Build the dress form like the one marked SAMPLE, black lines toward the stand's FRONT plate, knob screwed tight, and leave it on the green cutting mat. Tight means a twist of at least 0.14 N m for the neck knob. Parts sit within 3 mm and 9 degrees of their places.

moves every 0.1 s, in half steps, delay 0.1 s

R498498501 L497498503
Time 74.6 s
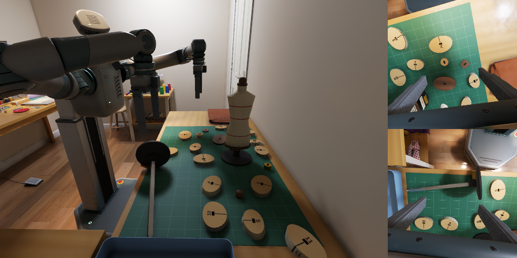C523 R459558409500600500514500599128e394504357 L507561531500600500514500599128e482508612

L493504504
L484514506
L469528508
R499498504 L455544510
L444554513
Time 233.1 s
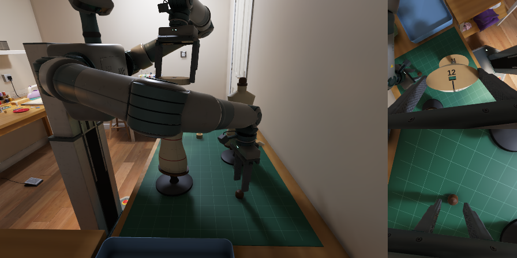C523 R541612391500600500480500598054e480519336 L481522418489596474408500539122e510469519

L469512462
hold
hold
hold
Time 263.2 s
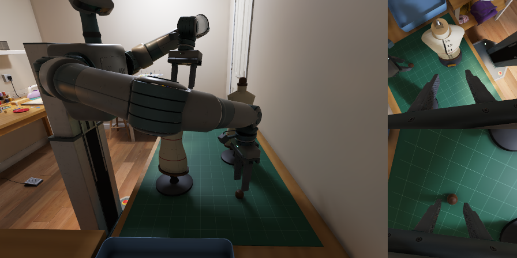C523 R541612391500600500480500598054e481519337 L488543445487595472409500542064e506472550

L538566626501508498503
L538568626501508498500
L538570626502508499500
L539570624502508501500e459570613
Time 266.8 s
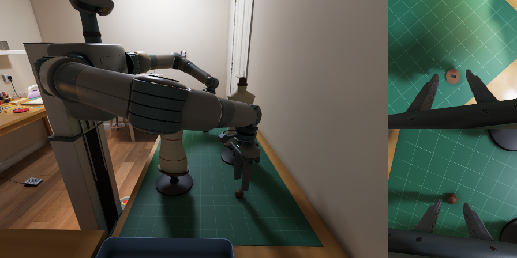C523 R541612392500600499480501598054e481518337 L518612545483596476419500558067e468516611

L498560499500498500500
L498552499
L498540499
L498522499
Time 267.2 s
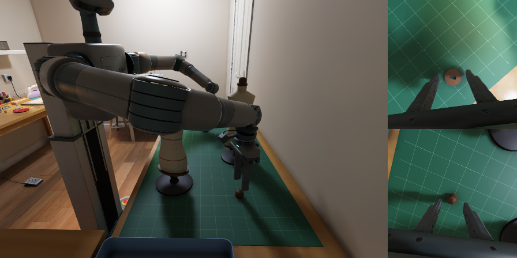C523 R541612392500600499480501598054e481518337 L518622545483595476418500557067e470520610

hold
hold
L499500498501500498460
L499498498500500500460
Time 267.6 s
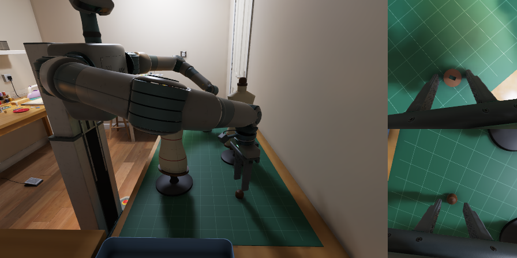C523 R541612392500600499480501598054e481518337 L518624545483596476418500557066e470521609

L498498499500500500460
L498498499500500500490
L498494499500500500490
L498482499500500500490
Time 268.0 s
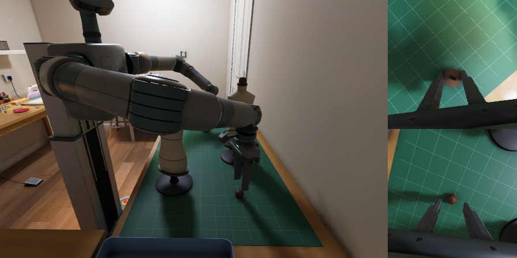C523 R541612392500600499480501598054e481518337 L518624545483596476418500557042e470521609

L497462497
L494436484
L489416468e499466504
L480404440500498500500
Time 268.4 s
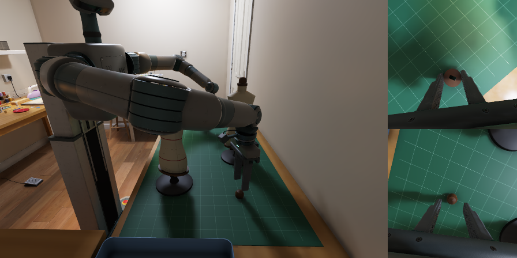C523 R541612392500600499480501598054e481518337 L518617543483596476418500557042e469518610

L474400417500494500500
L468404397500490500500
L466408388500488500500
L463412385500486500500
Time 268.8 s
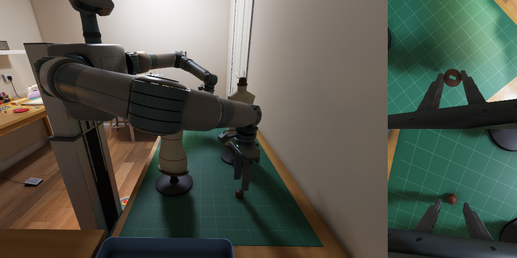C523 R541612392500600499480501598054e481519337 L515603531485596475416500554042e471514610

L463414383500486500500
L461416382499484502500e555462454
L462416381499482502500e563456441
L462416379499480502500
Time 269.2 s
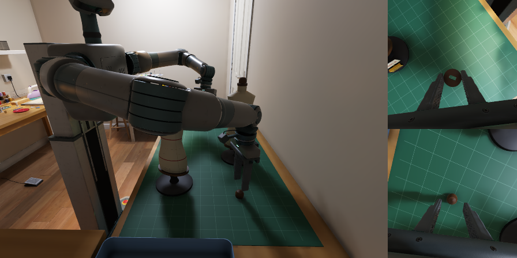C523 R541612392500600499480501598054e481519337 L510588511487596474411500546042e480507602

L460418380500480500500
L460418380500478500500
L459418382498478499500e562444416
L459416382498476499500e560438409
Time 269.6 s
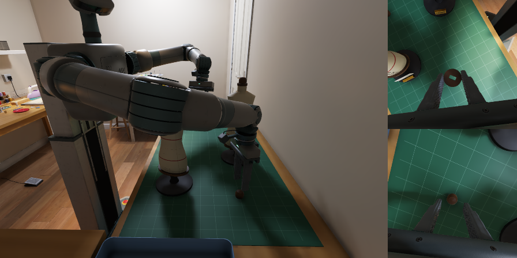C523 R541612392500600499480501598054e481518337 L505577494490596474407500536042e488502594

L459416382498476499500e557434406
L459416382499476502500e554428395
L459416384499476502500
L459416384499476502500
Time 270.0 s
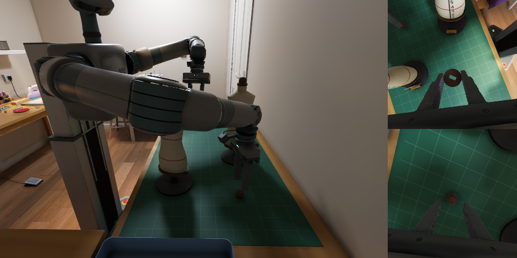C523 R541612391500600499480501598054e481518337 L500564475493596473403500524042e498491580

L458414386498476499500
L458412386498476499500
L458410388498476499500e512416387
L455410389498478499500e503414384
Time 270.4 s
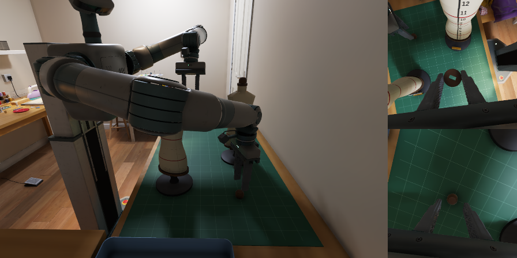C523 R541612391500600499480501598054e481518337 L494551457497596472401500511042e504478562

L455410391498478499500e494414386
L453410390498480499500e487420386
L454410393498482499500e481424388
L452410392498482501500e474428388
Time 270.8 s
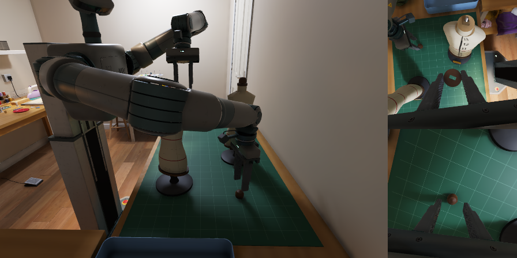C523 R541612391500600499480501598054e481518337 L488537439501596471400500499042e504464543

L450416392498484501500e468432389
L448432393498486501500e468444389
L451452398498488499500
L458476415
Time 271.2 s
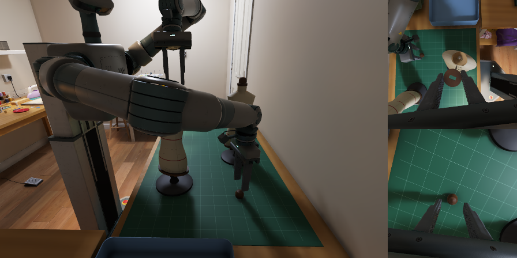C523 R541612391500600499480501598054e481518337 L481524422503596471400500490042e500452525

L469496435
L482504461
L490504483
hold
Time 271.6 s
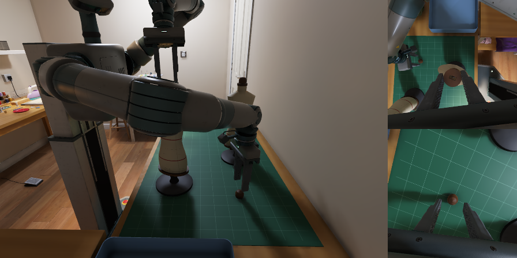C523 R541612391500600500480500598054e481519337 L477523411504596471401500488042e497448511

hold
hold
hold
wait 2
L498498506
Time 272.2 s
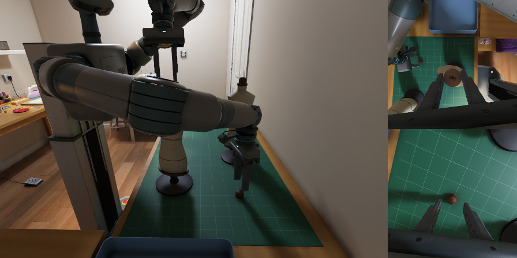C523 R541612391500600500480500598054e481518337 L477523410504596471401500488042e497448511

L498500508
hold
hold
L499498504
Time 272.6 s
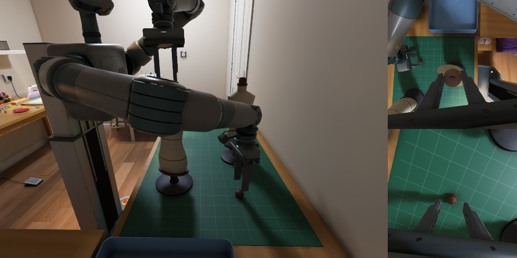C523 R541612391500600500480500598054e481518337 L477524411504596471401500488042e497448512

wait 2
R498518501 L499500504
R498538501 L499504504
R498556501 L499512504
R499562502 L497518503
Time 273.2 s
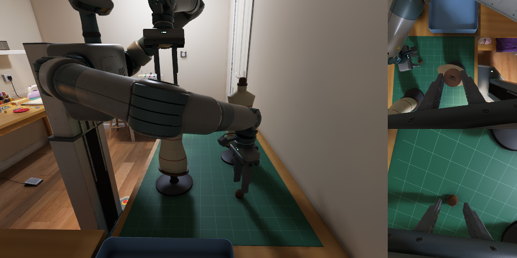C523 R541617391500600500480500598054e481521337 L477524411504596471401500488042e497449512

R498556501 L497524503
R499544502500500500490 L497526503
R498526501 L497526503
L498526501
